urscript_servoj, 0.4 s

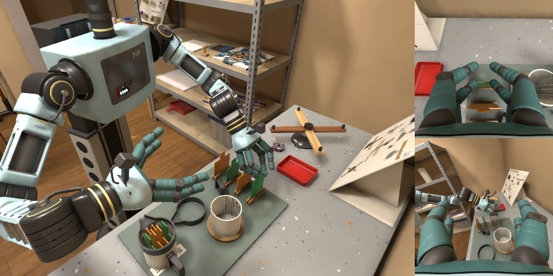R joints 9 51 18 102 -50 78 -133, 466 -279 334, 31 95 -7, 90 -32 -28, 112, tips 19 -66 131, 19 66 131, -19 66 131, -19 -66 131. L joints 51 13 -60 95 20 -75 134, 587 -34 142, 68 -24 -70, -33 -94 0, 17, tips 19 17 131, 19 -16 131, -19 -19 132, -19 19 132. Torso joints 690. Base. Camera 683 -577 663, -36 71 -60, 90 44 -2
servoj([0.1491, 0.8855, 0.3092, 1.7723, -0.8703, 1.3624, -2.3148]) # right
rq_move(0) # right
set_thumb([0.019, -0.066, 0.131]) # right
set_index([0.019, 0.066, 0.131]) # right
set_middle([-0.019, 0.066, 0.131]) # right
set_ring([-0.019, -0.066, 0.131]) # right
servoj([0.8887, 0.2340, -1.0439, 1.6597, 0.3449, -1.3100, 2.3466]) # left
rq_move(215) # left
set_thumb([0.019, 0.017, 0.131]) # left
set_index([0.019, -0.016, 0.131]) # left
set_middle([-0.019, -0.019, 0.132]) # left
set_ring([-0.019, 0.019, 0.132]) # left
set_torso([0.690])
set_base([0.000, 0.000, 0.0000])

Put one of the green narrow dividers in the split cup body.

servoj([0.1484, 0.8853, 0.3100, 1.7710, -0.8699, 1.3636, -2.3162]) # right
servoj([1.0176, 0.0956, -1.0067, 1.6243, 0.3869, -1.4700, 2.3478]) # left
set_thumb([0.019, 0.017, 0.132]) # left
set_index([0.019, -0.017, 0.131]) # left
set_middle([-0.019, -0.014, 0.131]) # left
set_ring([-0.019, 0.014, 0.131]) # left
set_base([0.000, 0.000, 0.0003])
